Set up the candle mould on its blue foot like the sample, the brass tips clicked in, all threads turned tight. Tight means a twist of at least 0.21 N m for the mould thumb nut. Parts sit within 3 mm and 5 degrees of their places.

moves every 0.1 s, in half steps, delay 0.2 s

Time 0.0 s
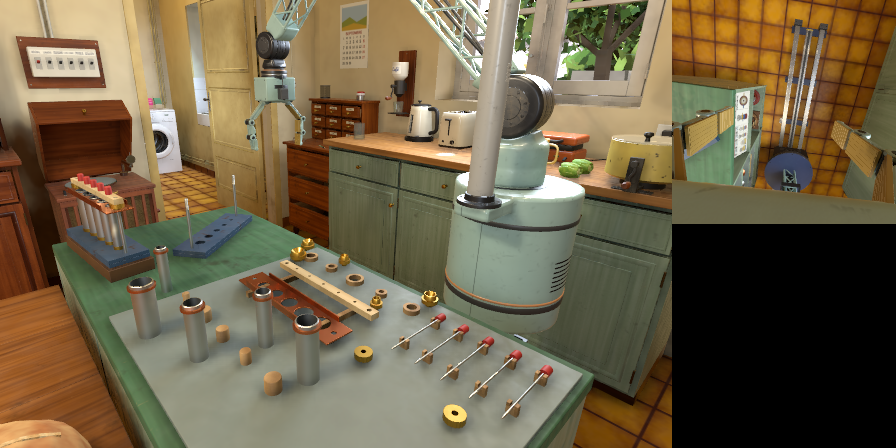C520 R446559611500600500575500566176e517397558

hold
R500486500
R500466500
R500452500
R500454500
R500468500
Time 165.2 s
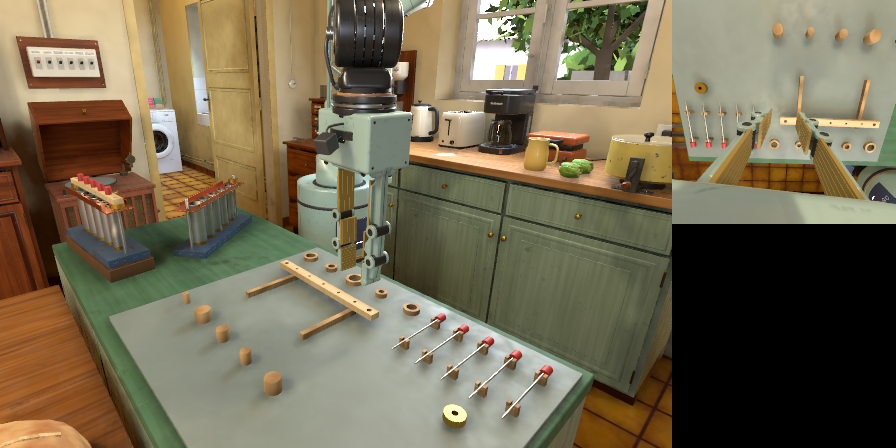C520 R513572388499600502432498573050e509433487

R569542386494436498500
R568542387494438498500
R564542392494440498500
R559540405494446498500
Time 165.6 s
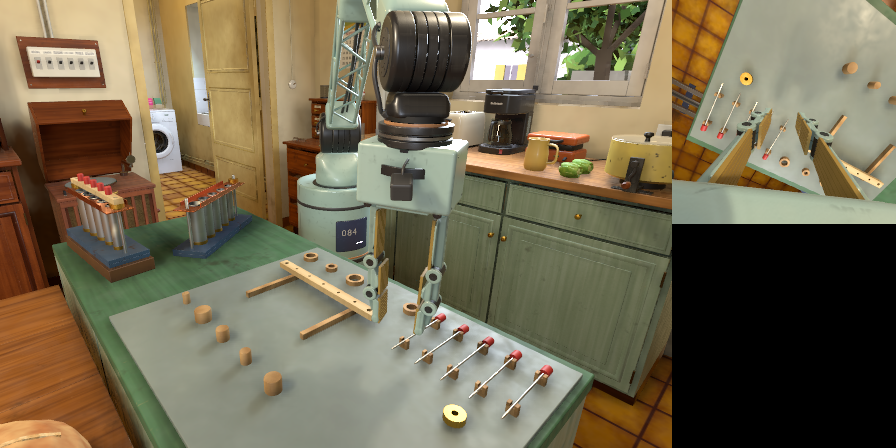C520 R527580364499600503406498534050e517456470

R544542430494460498500
R527540455494476498500
R514524477494488498500
hold
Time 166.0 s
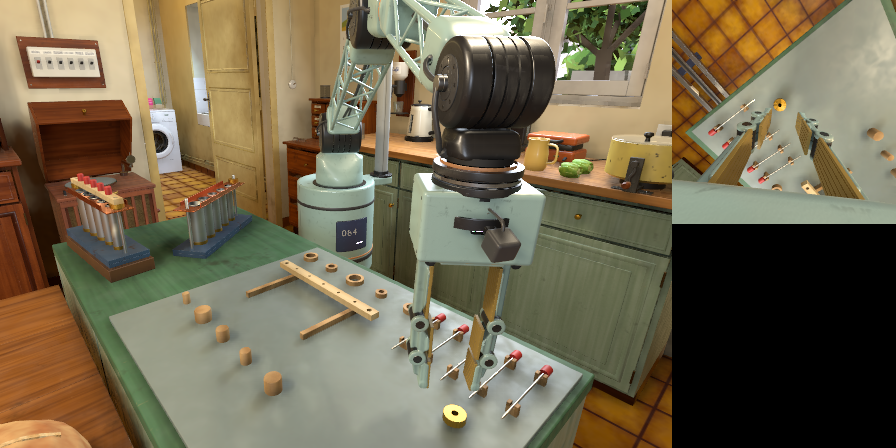C520 R538588347499600503400499501050e523477458

hold
hold
R501516498
R502530496
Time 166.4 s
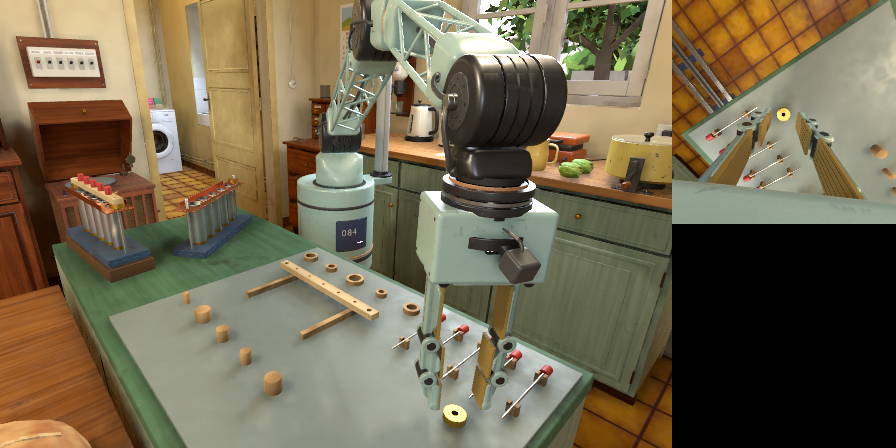C520 R539590346500600501400500497050e523477459

R502538496
R502530501
R502518501
R500508500
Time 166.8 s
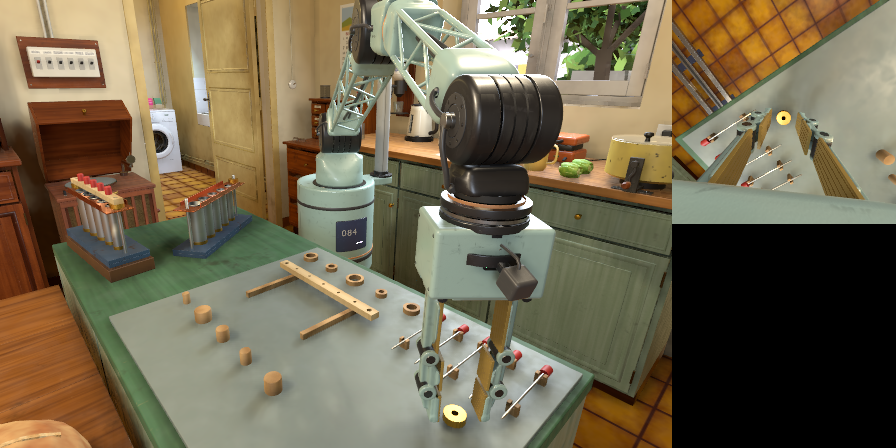C520 R539596345500600501400500497050e523480457

hold
R500498500498500499470
hold
R500500500500500500500
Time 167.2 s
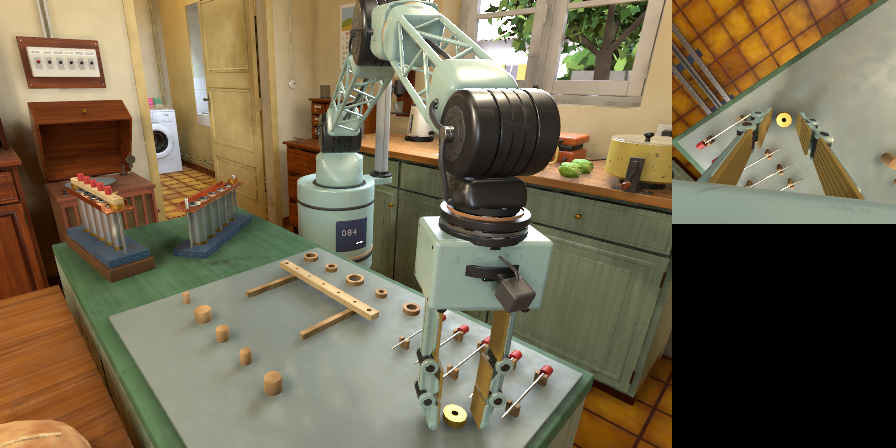C520 R539597345500600500400500497050e523479457

R500500500
hold
hold
hold
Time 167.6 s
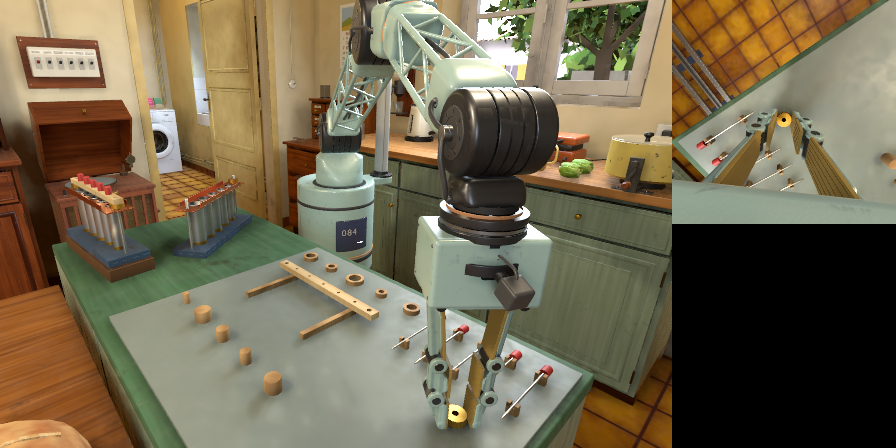C520 R539597345500600500400500497028e523479457

hold
R500482500
R496464505500498500500
R470450531500486500500
R441452558500472500500
R419458581501462498500
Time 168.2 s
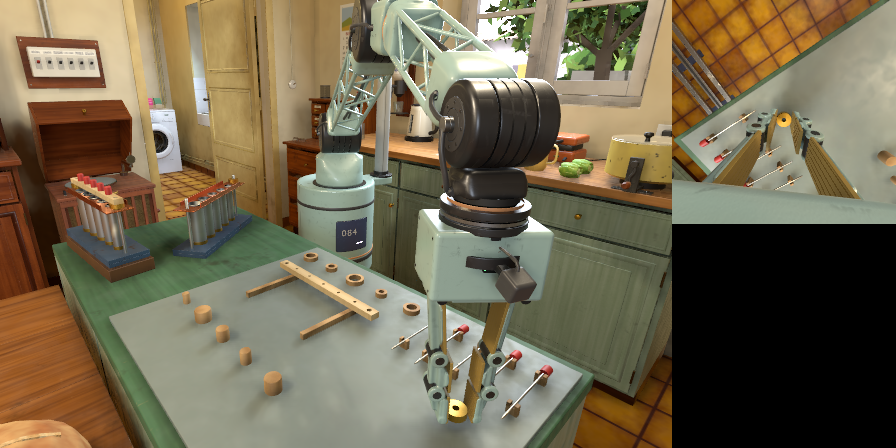C520 R538593346500600500400500496028e522473460

R411468591503458499500
R406476596504456502500
R406474597506454502500
R406474597506454502500
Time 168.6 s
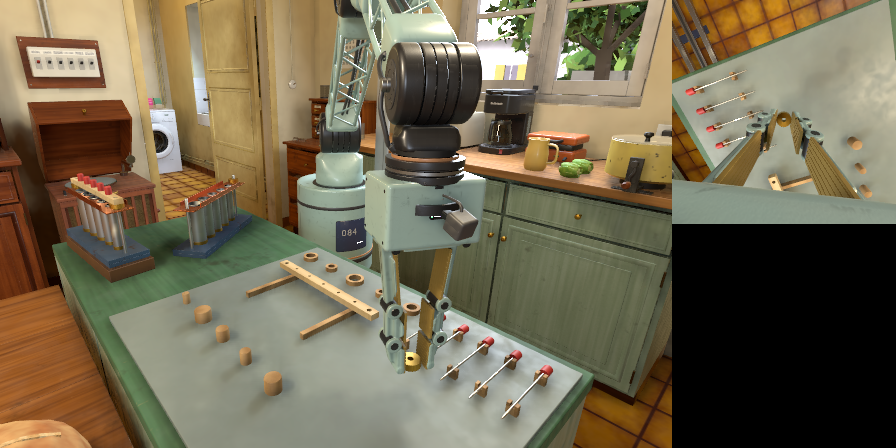C520 R521585363501600498405500468028e511449474

R405476595506454502500
R405476595506454502500
R405476595506454502500
R405478595506454502500
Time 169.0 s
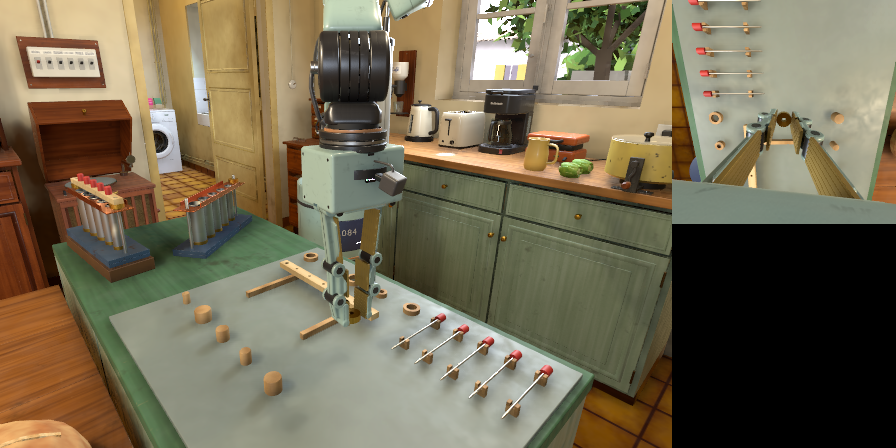C520 R501580384501600498422499438028e500432488

R405476595505456504500
R405476593505456504500
R406476596506454502500
R405478595506454502500
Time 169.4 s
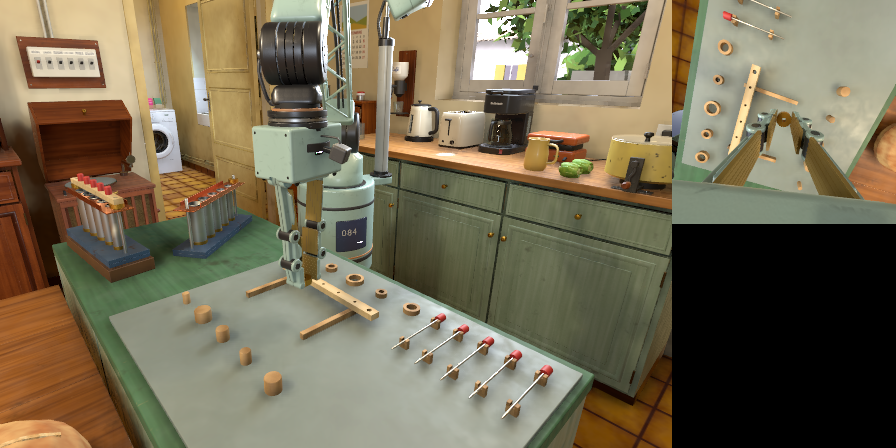C520 R482575404501600498446499416028e490419502

R405476595504456502500
R405476595503454503500
R405476595505454504500
R405478593505454504500
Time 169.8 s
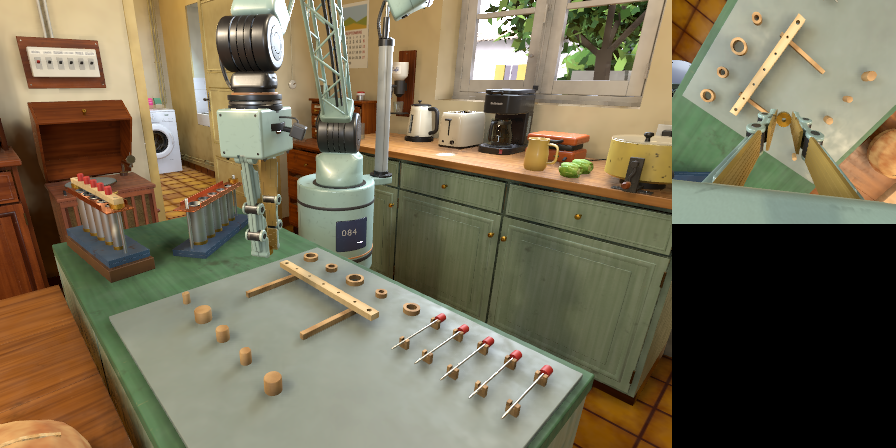C520 R462570424501600498477498403028e480410517

R405476595506456502500
R405476595506456502500
R405476595506454502500
R405478593503454503500
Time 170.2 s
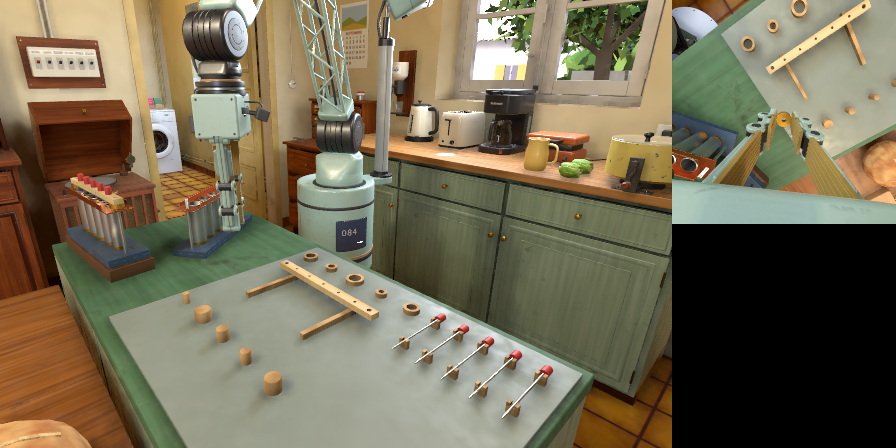C520 R442565445501600498511498401028e472403531

R405478593503456503500
R405478593505456504500
R409480588505458504500
R428490570505466504500
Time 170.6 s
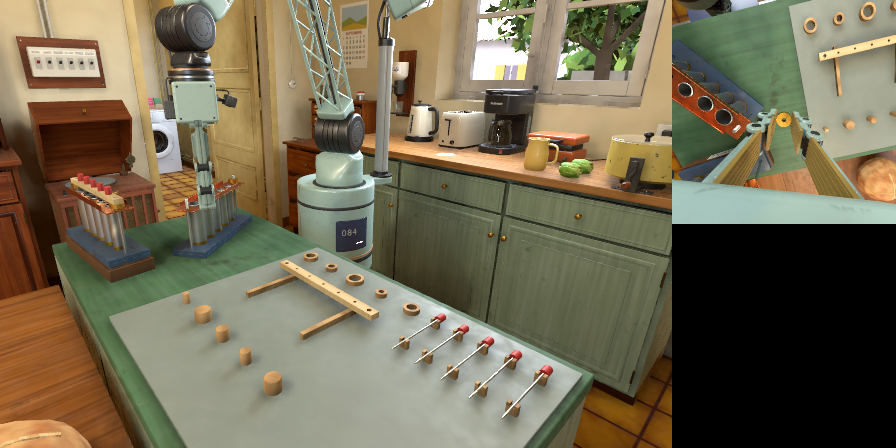C520 R422561465501600498543497410028e466398545

R450500548505476504500
R473506523
hold
hold
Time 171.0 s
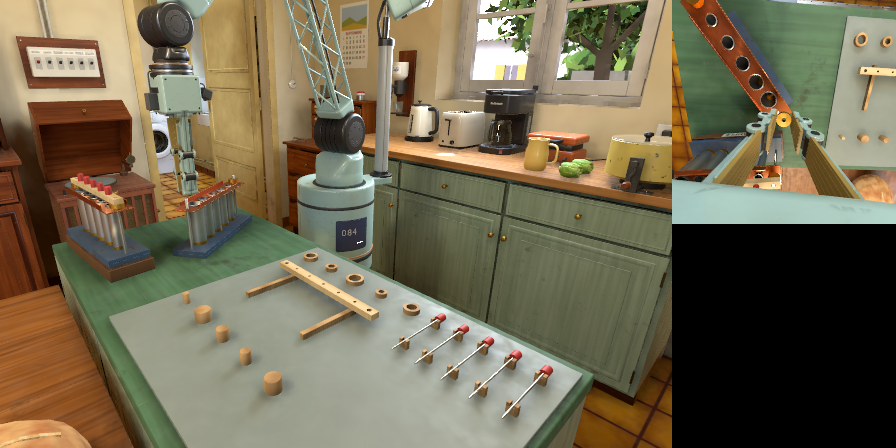C520 R409559478501600499562498422028e462397551

hold
hold
hold
R497508501
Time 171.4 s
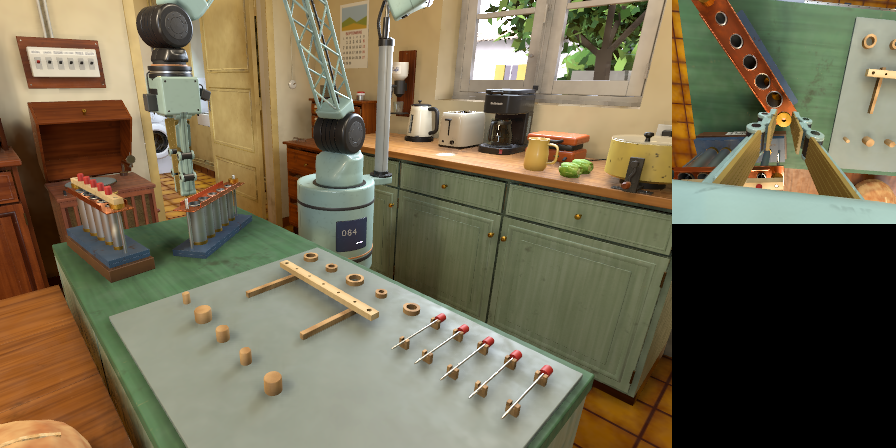C520 R409559478499600500562501422028e462397550

R497518501
R499524502
R500524500
R498524499
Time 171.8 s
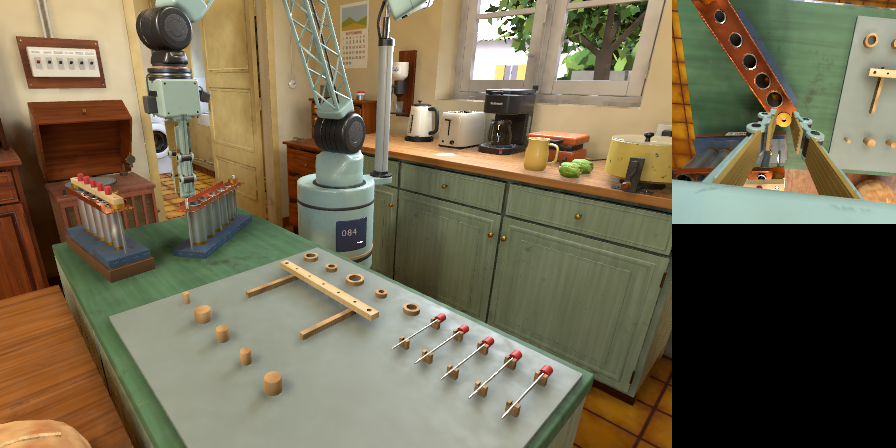C520 R409562479500600500562500421028e461398549

R498522499
R498514499
hold
hold
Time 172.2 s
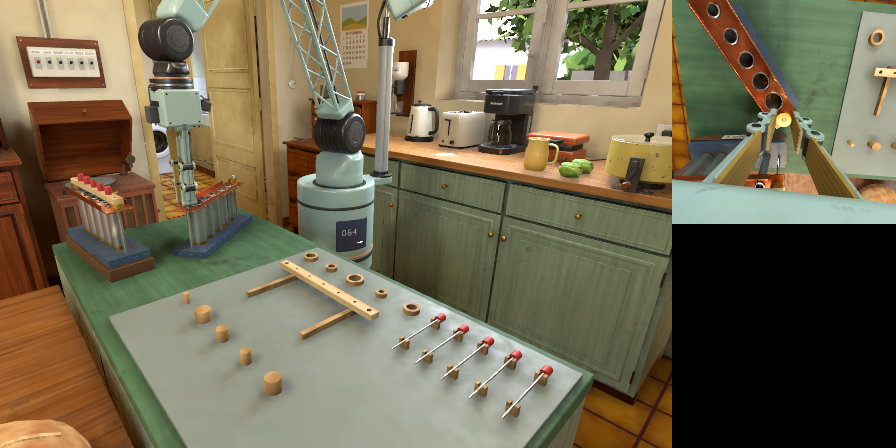C520 R409567479500600500562500422028e459399547

R498502499500532500500
R498502499500568500500
R498502499500584500500
R498502499500584500500
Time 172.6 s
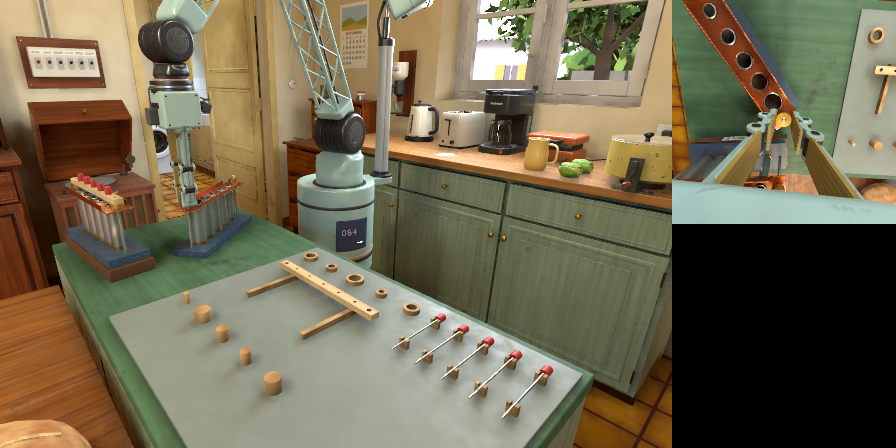C520 R409567479500600500549500413028e459400546

R497502501500584500500
R497502501500584500500
R497502501499584502500
R497502501499584502500
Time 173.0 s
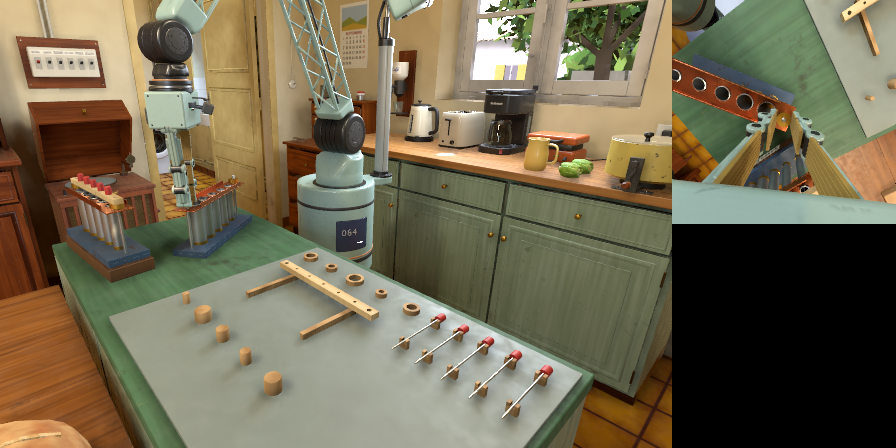C520 R409567478500600500489500401028e459400546

R497502501500584500500
R497502501500582500500
R499502502500584500500
R498502504502584501500
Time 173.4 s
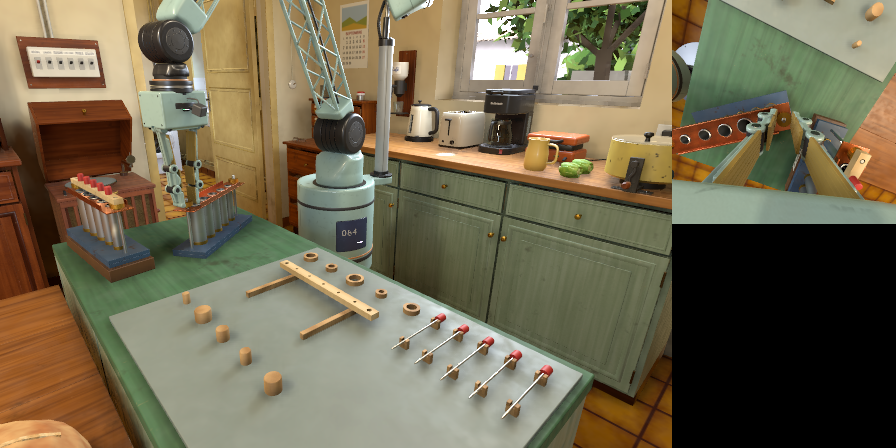C520 R409567478500600500434500425028e459400546

R498502504500584500500
R498502504500584500500
R498502504500584500500
R501502503502584501500
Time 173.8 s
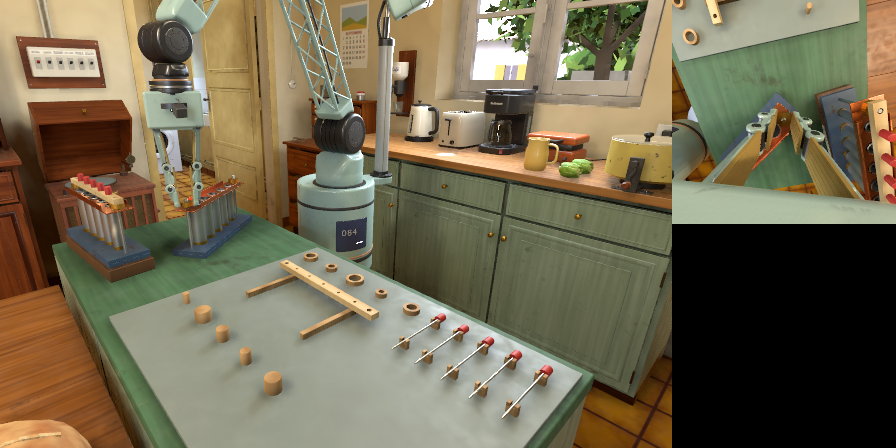C520 R409567478500600499403500476028e459399547

R501502503503584499500
R501502503503584499500
R500502504501584498500
R500502504500584500500
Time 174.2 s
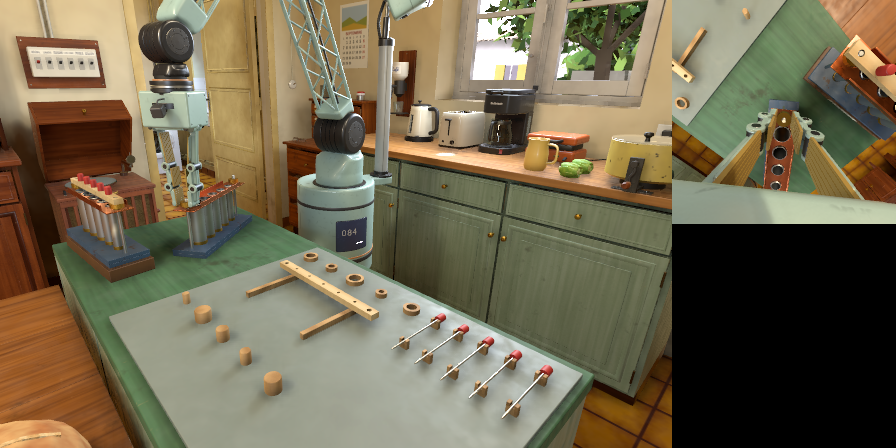C520 R408567478500600500407500537028e459400546

R501502503500584500500
R501502503501584498500
R501502503501584498500
R501502503501584498500
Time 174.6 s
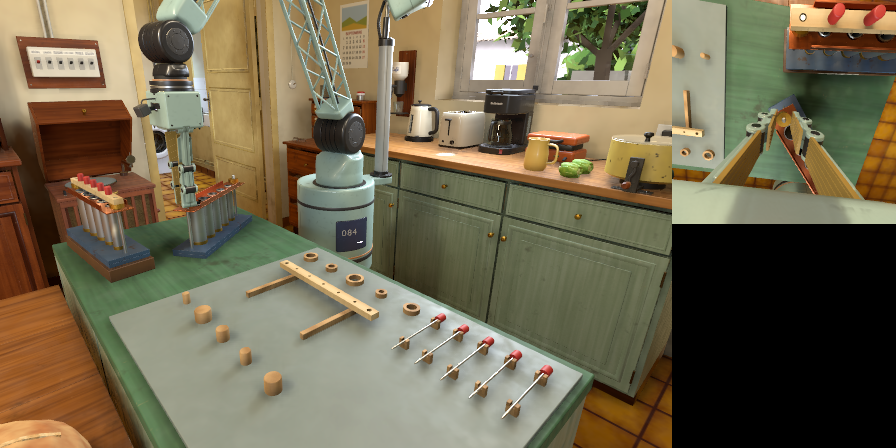C520 R408567478499600499445500584028e459400546

R504502502500584500500
R502502501500584500500
R502502501500584500500
R502502501499584497500
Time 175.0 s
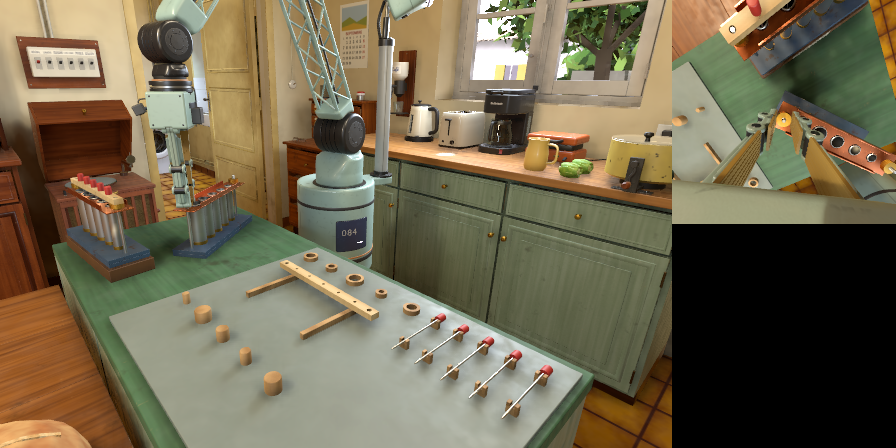C520 R408567479499600500504500600028e459400546

R502502501499584497500
R502502501500584500500
R503502499500584500500
R503502499500584500500
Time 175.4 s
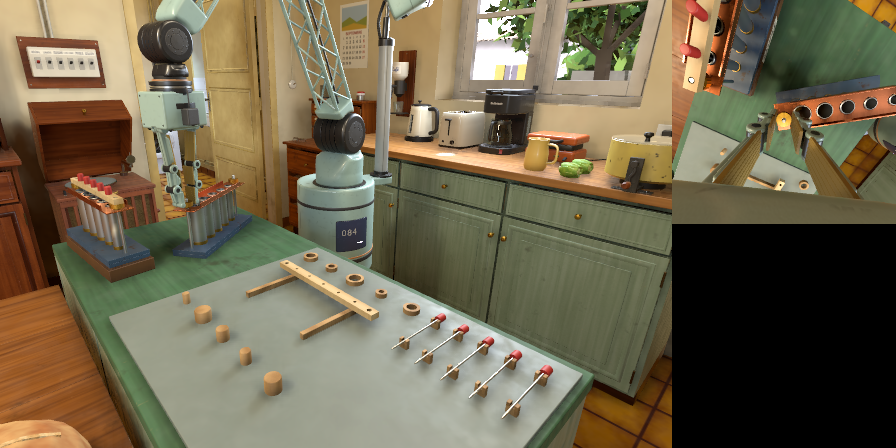C520 R408567479500600500561500579028e459400546

R501502498498582499500
R501502498498582499500
R501502498498584499500
R501502498498584499500
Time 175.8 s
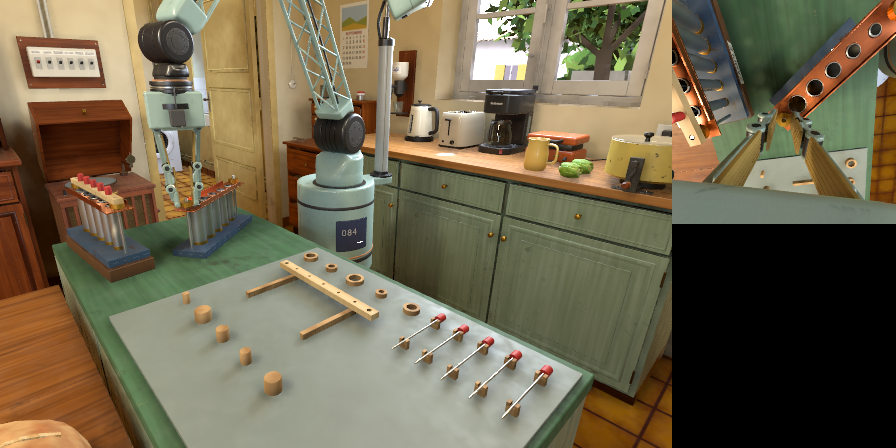C520 R408567479499600500596500530028e459400546

R501502498500582500500
R501502498500572500510
R501502498498544499508
hold
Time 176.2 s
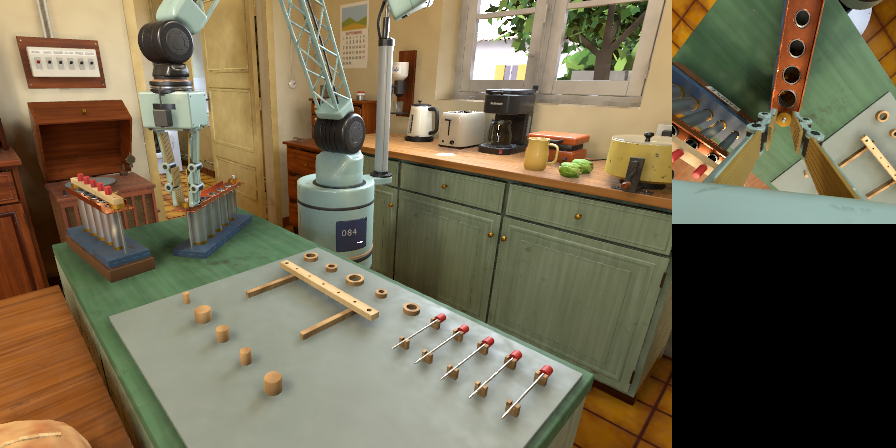C520 R409567479500600501595501470028e459400546

hold
R500502500500490500500
R500500500500460500500
R500496500500432500500
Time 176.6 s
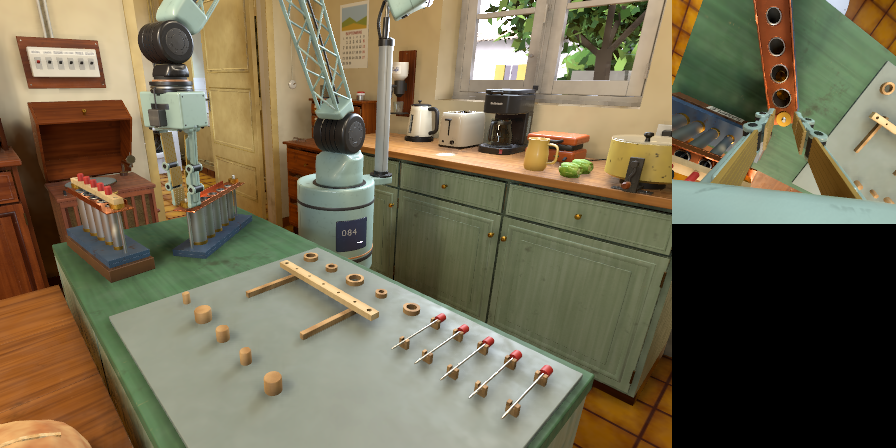C520 R409567479500600500592500461036e459400546

R498496499500420500500
R498498499500418500500
R498500504500418500500
R500498500500418500500
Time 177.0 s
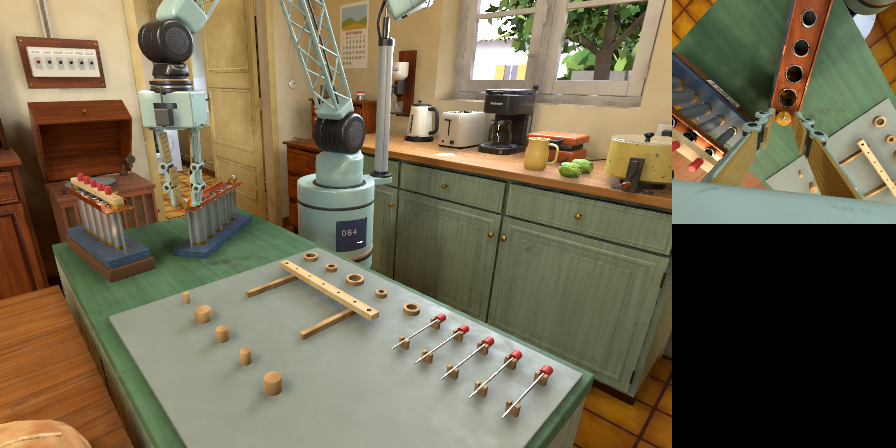C520 R409566478500600500600500506036e459400546

R500498500500418500500
R500500500500418500500
R500500500500420500500
R500498500500420500500
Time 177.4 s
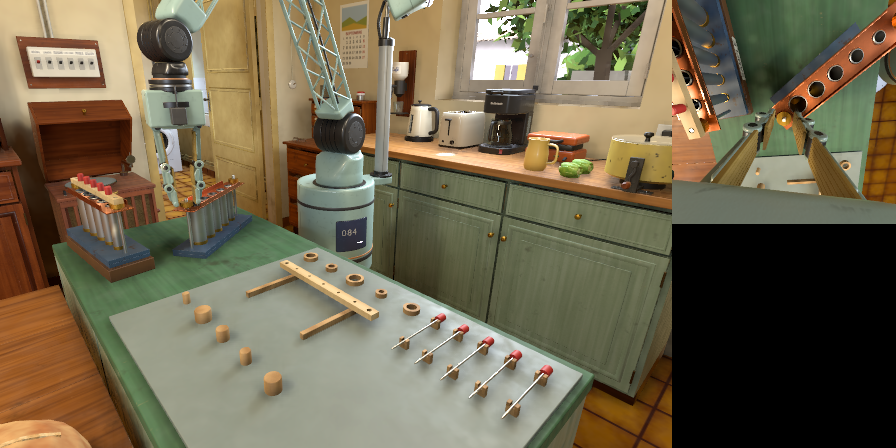C520 R408566479500600500578500562036e459399547

R500500500500418500500
R500500500500418500500
R500500500500420500500
R500500500500420500500
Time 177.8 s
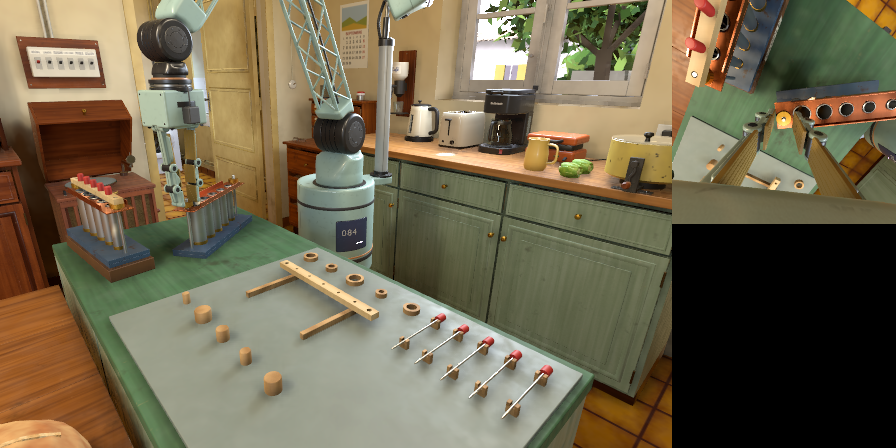C520 R408566479500600500529500596036e459399547

R500500500500418500500
R500500500500418500500
R500500500500420500500
R500500500500420500500
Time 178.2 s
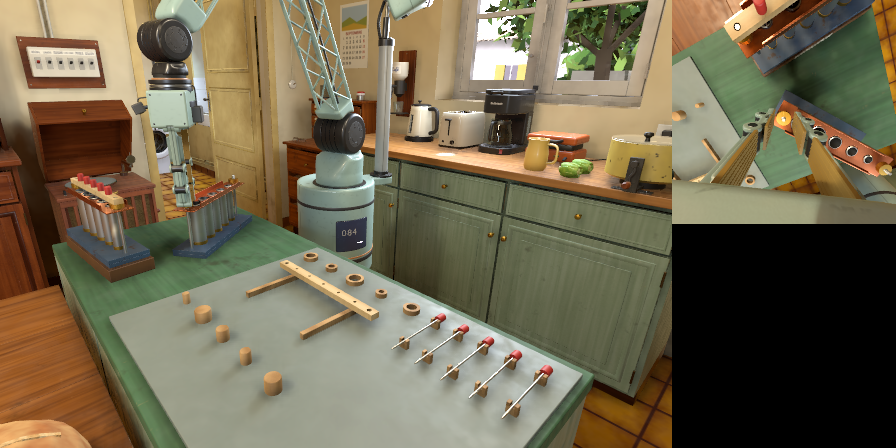C520 R408566479500600500469500595036e459399547

R500500500500418500500
R500500500500420500500
R500500500500420500500
R500500500500420500500
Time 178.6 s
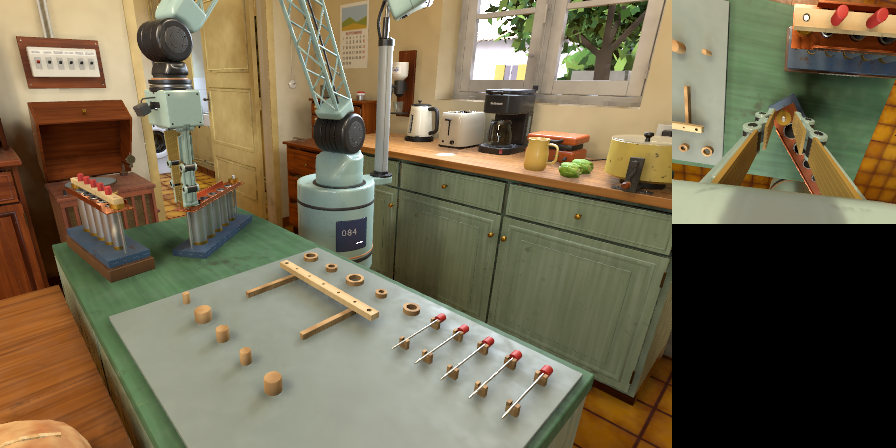C520 R408566479500600500421500561036e459399547

R500500500500420500500
R500500500500418500500
R500500500500418500500
R500500500500420500500
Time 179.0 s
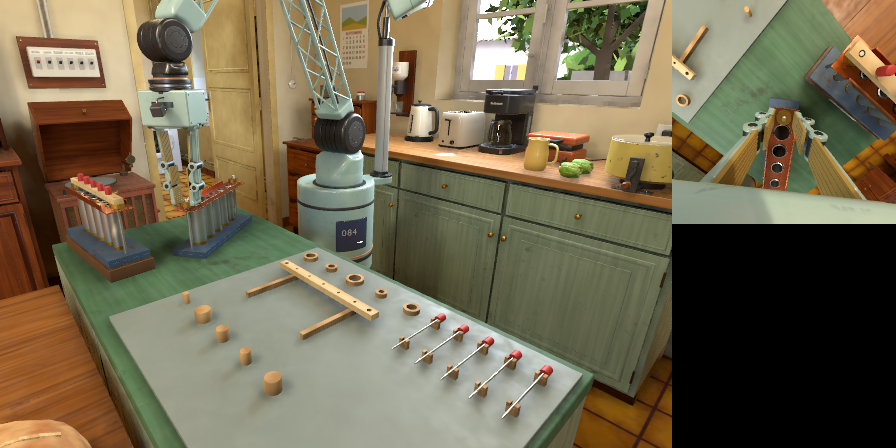C520 R408566479500600500400500506036e459399547

R500500500500420500500
R500500500500420500500
R500500500500418500500
R500500500500418500500
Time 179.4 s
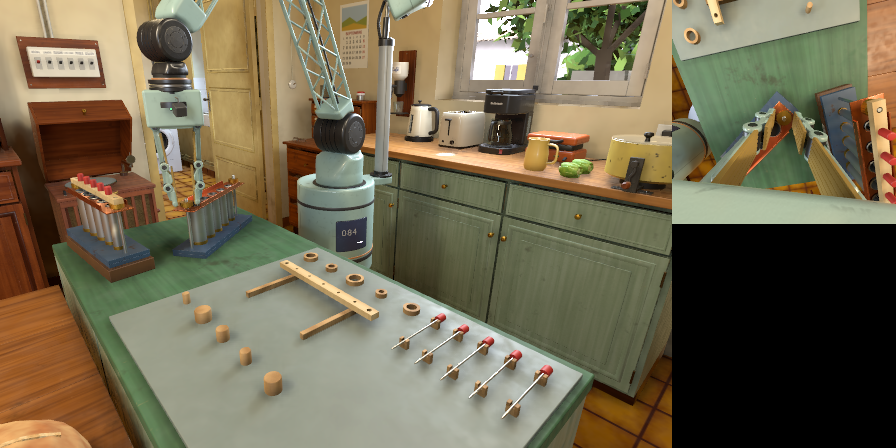C520 R408566479500600500415500448036e459399547

R500500500500418500500
R500500500500420500500
R500500500500420500500
R500500500500420500500
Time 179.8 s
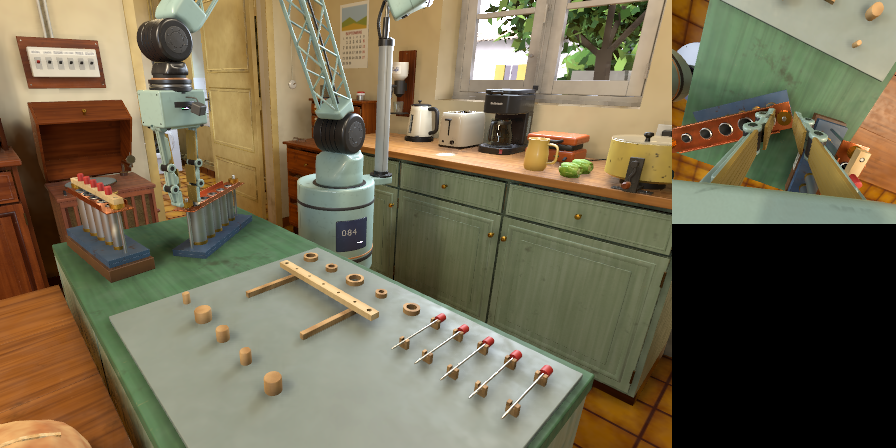C520 R408566479500600500459500409036e459399547

R500500500500420500500
R500500500500418500500
R500500500500418500500
R500500500500420500500
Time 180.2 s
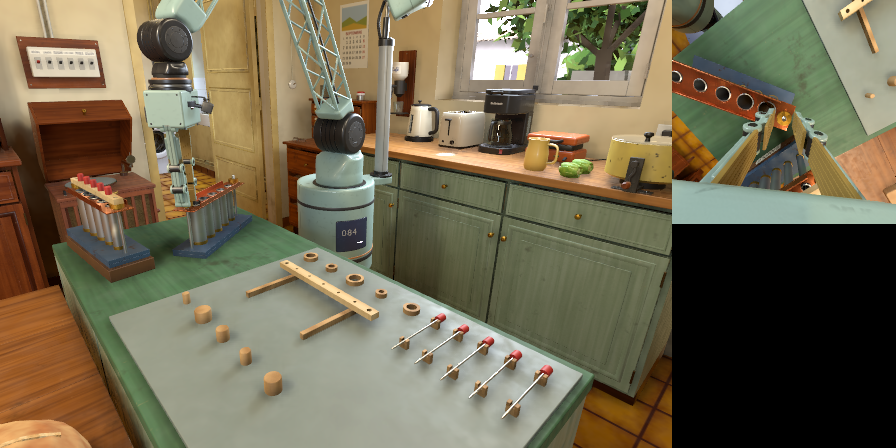C520 R409566479500600500518500402036e459399547

R500500500500430500500
R500500500500460500500
R500500500500486500500
hold
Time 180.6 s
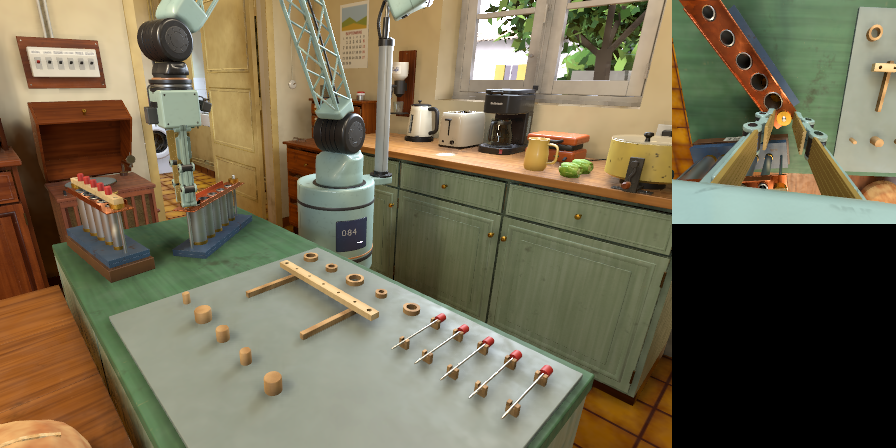C520 R409566479500600500566500425036e459399547

R500500500500502500488
hold
hold
R500500500500500500493
